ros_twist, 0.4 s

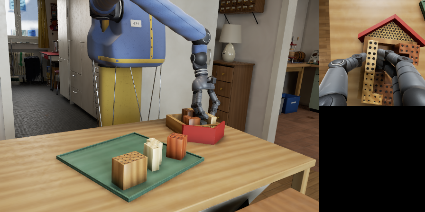R 783 -13 86, 38 -3 -92, -11 -99 -2, 22, tips 0 -24 176, 15 21 178, -15 20 178. Camera 1643 -867 405, -80 55 -24, 55 83 5

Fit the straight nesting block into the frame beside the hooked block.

twist: {linear: {x: 0.000, y: 0.001, z: -0.001}, angular: {x: 0.00, y: 0.00, z: 0.00}}
gripper: {position: 0.029}
thumb: {thumb_x: 0.000, thumb_y: -0.048, thumb_z: 0.015}
index: {index_x: 0.000, index_y: 0.043, index_z: 0.011}
middle: {middle_x: 0.000, middle_y: 0.041, middle_z: 0.011}
